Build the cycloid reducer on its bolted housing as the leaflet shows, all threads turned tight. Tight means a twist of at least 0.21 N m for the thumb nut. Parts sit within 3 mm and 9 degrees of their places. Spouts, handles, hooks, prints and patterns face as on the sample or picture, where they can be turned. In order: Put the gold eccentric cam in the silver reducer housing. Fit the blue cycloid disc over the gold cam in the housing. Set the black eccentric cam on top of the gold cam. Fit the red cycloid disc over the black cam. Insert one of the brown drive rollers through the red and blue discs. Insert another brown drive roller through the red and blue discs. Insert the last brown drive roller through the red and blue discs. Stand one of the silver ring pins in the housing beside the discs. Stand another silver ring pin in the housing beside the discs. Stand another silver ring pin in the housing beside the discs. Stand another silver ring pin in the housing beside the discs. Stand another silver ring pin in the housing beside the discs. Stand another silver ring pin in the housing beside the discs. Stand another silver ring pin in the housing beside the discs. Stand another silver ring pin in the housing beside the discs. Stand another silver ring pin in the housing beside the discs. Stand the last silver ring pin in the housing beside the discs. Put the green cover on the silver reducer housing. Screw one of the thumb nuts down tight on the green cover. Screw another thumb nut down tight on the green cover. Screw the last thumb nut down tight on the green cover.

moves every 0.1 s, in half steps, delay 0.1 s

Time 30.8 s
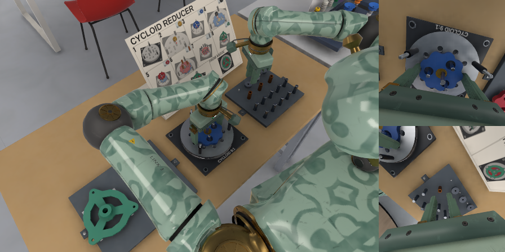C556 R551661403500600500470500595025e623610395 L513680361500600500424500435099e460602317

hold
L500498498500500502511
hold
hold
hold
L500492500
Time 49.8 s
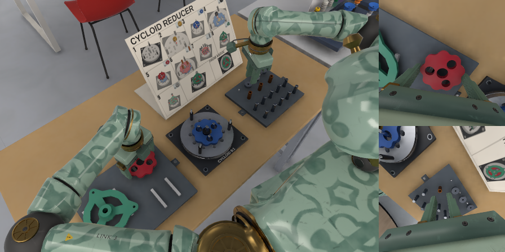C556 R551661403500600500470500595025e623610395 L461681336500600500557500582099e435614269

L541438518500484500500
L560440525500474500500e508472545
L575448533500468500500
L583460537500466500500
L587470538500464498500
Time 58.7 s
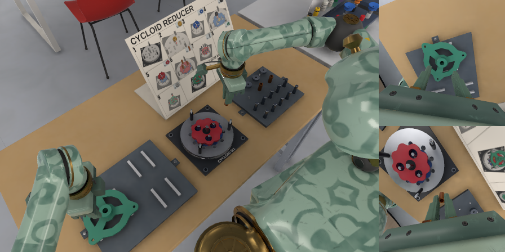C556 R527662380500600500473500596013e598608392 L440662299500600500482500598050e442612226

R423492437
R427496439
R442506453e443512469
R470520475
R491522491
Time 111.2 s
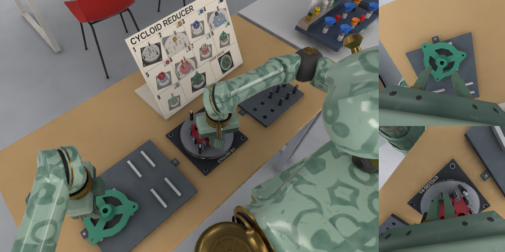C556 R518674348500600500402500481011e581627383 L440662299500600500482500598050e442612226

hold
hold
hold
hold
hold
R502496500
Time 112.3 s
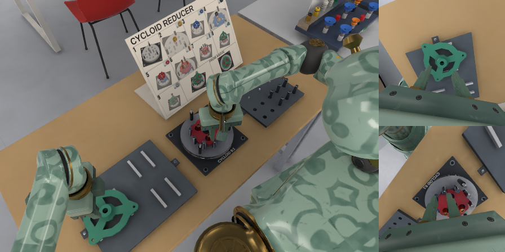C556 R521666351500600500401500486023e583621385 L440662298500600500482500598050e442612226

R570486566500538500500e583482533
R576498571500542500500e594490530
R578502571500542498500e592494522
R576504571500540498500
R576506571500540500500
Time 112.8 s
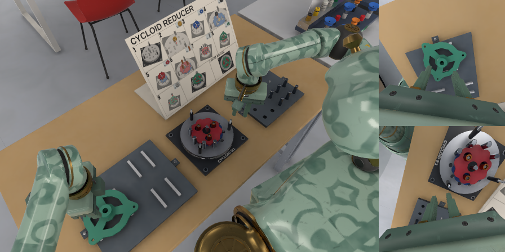C556 R540663370500600500403500523023e605616393 L440662299500600500482500598050e442612226

R578508571500542500500
R578508571500542498500
R576510571500540498500
R574512569500540498500
R572514567500538498500
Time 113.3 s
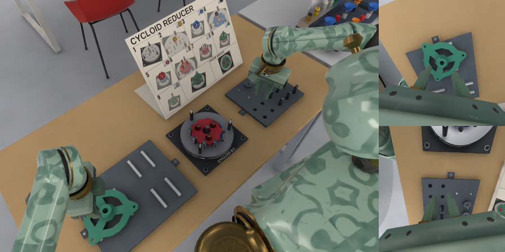C556 R560665390500600500419500558023e631616394 L440662299500600500482500598050e442612226

R567514562500536500500
R546518542502524500500
R522522520502512498500
R507514507
R502504502
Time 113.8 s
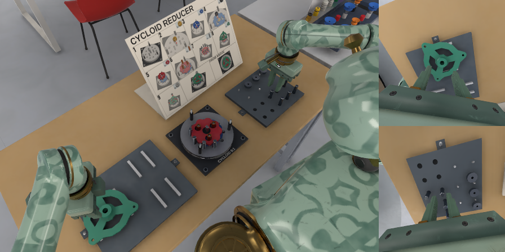C556 R573671402500600500435500576023e644618391 L440662298500600500482500598050e442612226

hold
hold
hold
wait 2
R500508498
R498518498500500502500
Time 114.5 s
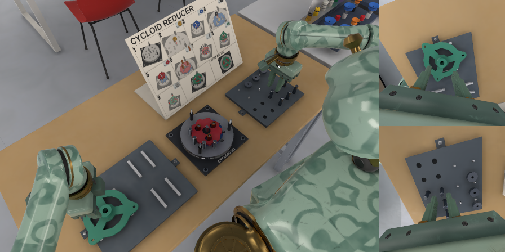C556 R573671402500600500435500576023e644618391 L440662299500600500482500598050e442612226

R498522500
R500522500
R500520498
R500516498
R500508500
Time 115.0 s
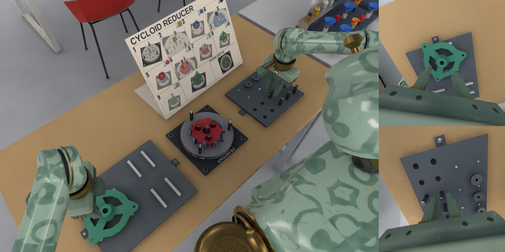C556 R572677402500600500435500576023e644622390 L440662299500600500482500598050e442612226

hold
hold
R500500498500500500485
hold
hold
hold
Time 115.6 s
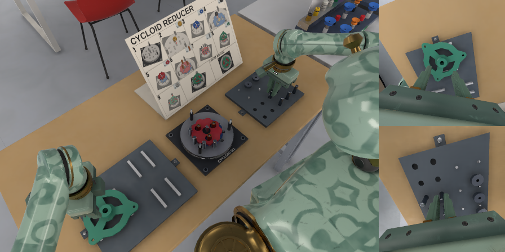C556 R572678402500600500435500576011e644622390 L440662299500600500482500598050e442612226

R502496500
R502484500500500500497
R496470496500500500497
R480456480500502500504
R459448462500504500500
R443452445500506500500
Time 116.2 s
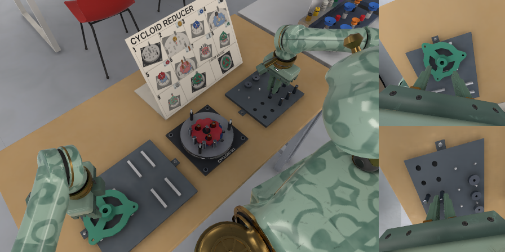C556 R571672400500600500435500576011e643619391 L440662299500600500482500598050e442612226

R435462436500506500500
R432468434498506500500
R430468434498506500500
R430466432500508502500e421472505
R432466432500508502500e418470499
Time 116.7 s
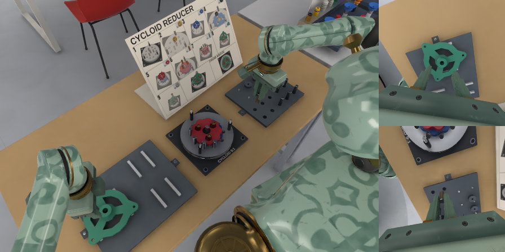C556 R553661383501600500440500580011e625610395 L440662299500600500482500598050e442612226

R432472432500506500500e416472495
R430480432500506500500e413474488
R428488429498506502500
R430496432498506502500
R441520443500506502500
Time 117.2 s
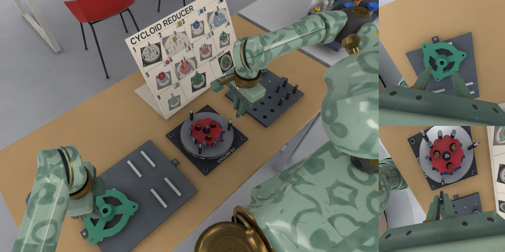C556 R534655364501600500445500584011e601602392 L440662299500600500482500598050e442612226

R456542458
R478544478500502502500
R495536493
R502520498
R502506500
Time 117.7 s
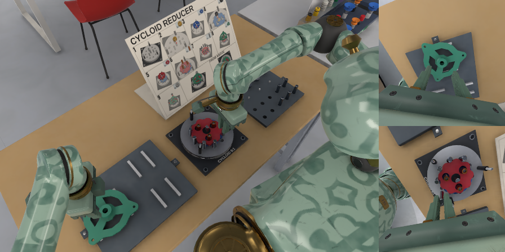C556 R524664354500600500448500586011e588606388 L440662299500600500482500598050e442612226

hold
hold
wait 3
R500504500
R498508500
R498510500502500500500
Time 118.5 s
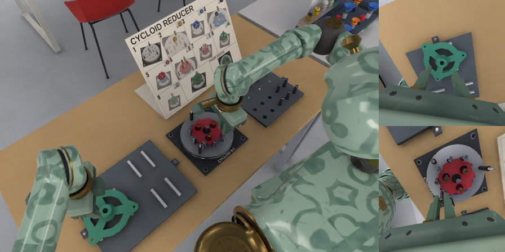C556 R524665354500600500448500585011e588607388 L440662298500600500482500598050e442612226

R500512498
R502516498
R502520500
R500524500
R500524498
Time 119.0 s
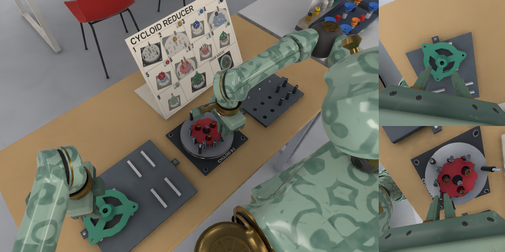C556 R524669354500600501448499585011e588610388 L440662299500600500482500598050e442612226

R500518498
R502514500
hold
hold
R500500500500500500510
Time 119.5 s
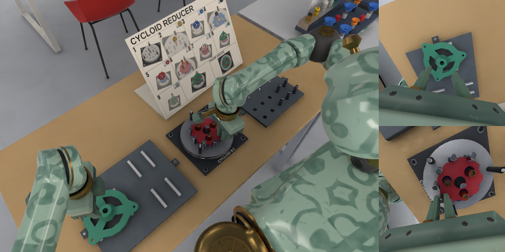C556 R524674354500600501448499585011e588614388 L440662299500600500482500598050e442612226

R500500500500500500507
hold
hold
R500496498
R502482498e502496500
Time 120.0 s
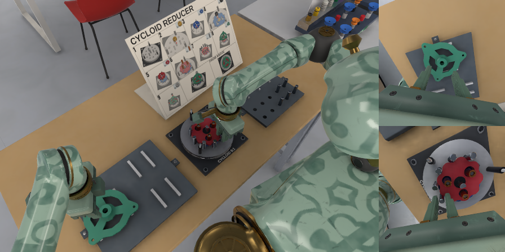C556 R524674354500600501448499586018e588614388 L440662299500600500482500598050e442612226

R506466503500500500505
R525452516
R547446532
R570464546
R585488556
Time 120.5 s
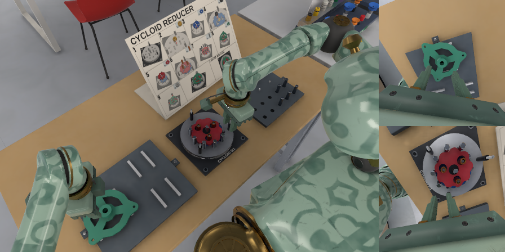C556 R531663359499600501448499585023e594608390 L440662299500600500482500598050e442612226

R589500560498500498500
R591504560
R591508560e608522503
R591512560
R591514560500502498500
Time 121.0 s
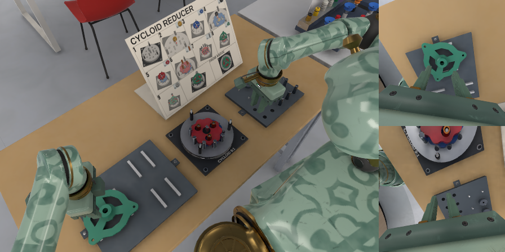C556 R555664376499600500448500585023e623609395 L440662298500600500482500598050e442612226

R589514560
R587516558
R582516553
R557520537
R528522519
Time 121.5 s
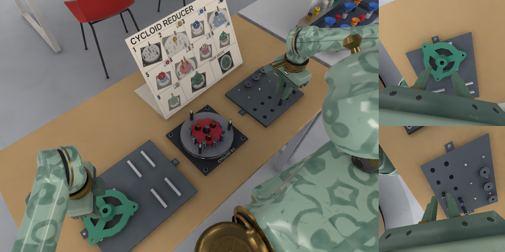C556 R578668392500600500449500586023e649614389 L440662299500600500482500598050e442612226

R510514505
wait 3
R500500500
hold
hold
R500508500
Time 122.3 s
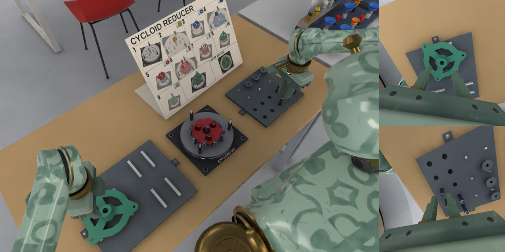C556 R580671394500600500449500586023e652616388 L440662299500600500482500598050e442612226

R502518500
R502522500
R502522500
R500520500
R500516500
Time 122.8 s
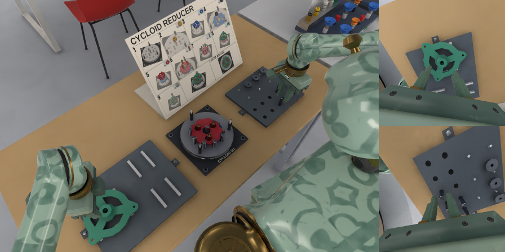C556 R580675394500600500449500586023e652618387 L440662299500600500482500598050e442612226

hold
R500502498
hold
R500500500500500500485
hold
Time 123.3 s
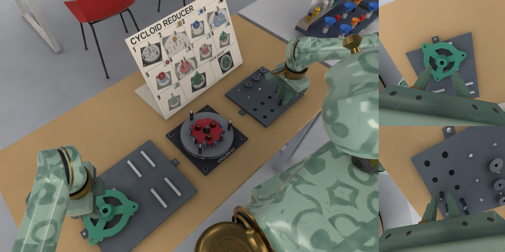C556 R580678394500600500449500586023e652620387 L440662299500600500482500598050e442612226

hold
hold
R500490498
R500474498500500500497
R485458491500500500497
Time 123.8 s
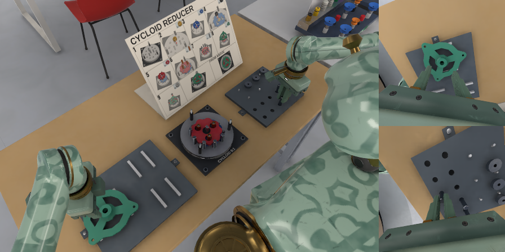C556 R580676394500600500449500586011e652619387 L440662299500600500482500598050e442612226

R458450476500500500497
R433450462500500500497
R418458455500500500497
R412464450500500500497
R412464450500500500497
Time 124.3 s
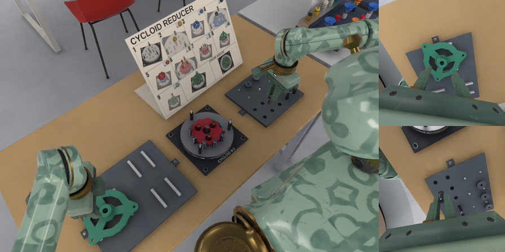C556 R564664385500600500449500586011e639612392 L440662299500600500482500598050e442612226

R412464450500500502497
R410466448498500502497
R410470448500498502497
R408478450500498502497
R416498452500500502497e407500484
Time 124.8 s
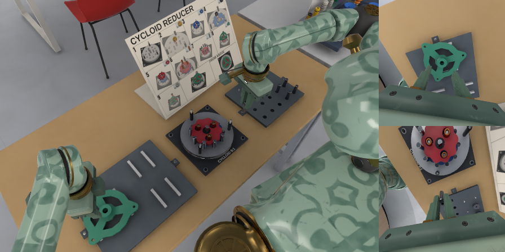C556 R540655370500600500448500586011e611603394 L440662299500600500482500598050e442612226

R429528460500500502497
R452544472500500502497
R479544488500500502497
R496530498500500502497
R502512500500500500497
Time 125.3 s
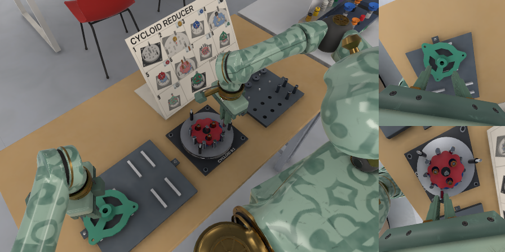C556 R526663362500600500448500586011e593607390 L440662299500600500482500598050e442612226

R502502500500500500497
R500500500500500502497
R500500500500500502497
R502498500500500500497
R502498500500500500497
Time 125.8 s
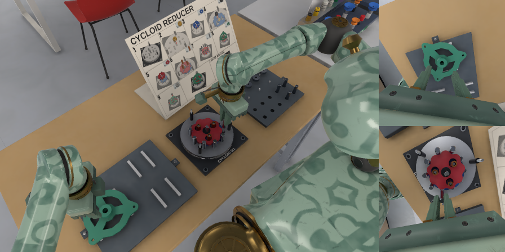C556 R526664362500600500448500586011e593608390 L440662299500600500482500598050e442612226

R500498500500500500497
R500500500500500500497
R500500500500500500497
R502498500500500500497
R502500498500500500497
R500506498502500500497
R500512498502500500497
R500512500500500500497
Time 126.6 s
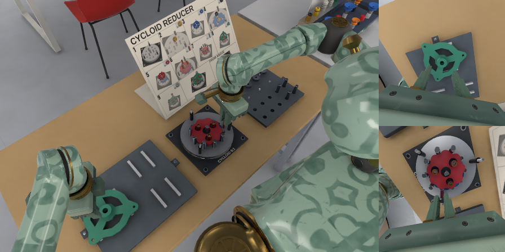C556 R526665362500600500448500586011e593609390 L440662299500600500482500598050e442612226

R500514500500500500497
R502518498500500500497
R502522498500500500497
R500526500500500500497
R500524500500500500497
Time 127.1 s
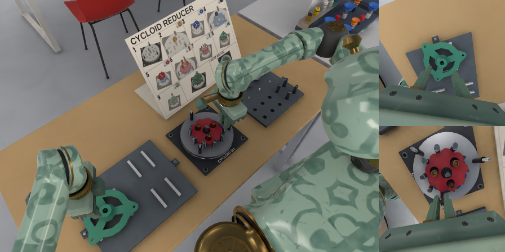C556 R526670362500600501448500586011e593612390 L440662299500600500482500598050e442612226

R500516498500500500497
R500508500500500500497
hold
hold
hold
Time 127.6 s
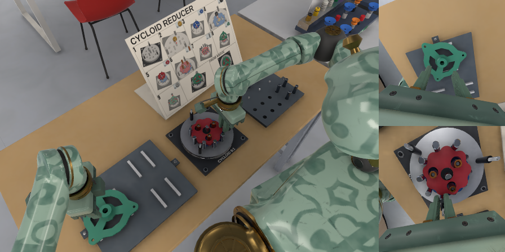C556 R526674362500600500448500586011e593615390 L440662298500600500482500598050e442612226

R502500500500500500510
R502500500500500500507
hold
R500500498
R500492498
